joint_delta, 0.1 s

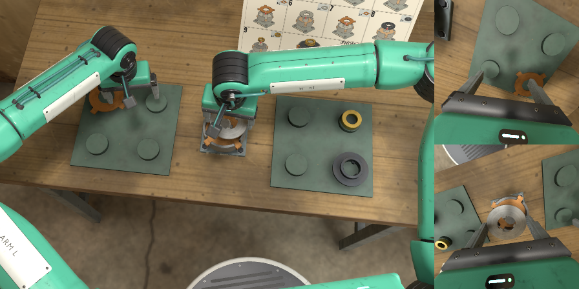R joints 101 17 -101 100 -81 80 -80, 532 14 121, 0 0 -100, 33 94 0, 86. L joints 100 39 -109 90 98 -77 46, 648 232 77, -1 -1 -100, 3 100 -1, 102. Torso joints 588. Camera 144 94 1049, 34 -5 -94, -14 -99 0

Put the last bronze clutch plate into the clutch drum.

R493486497481497496521491 L488517495449495506460500 T501
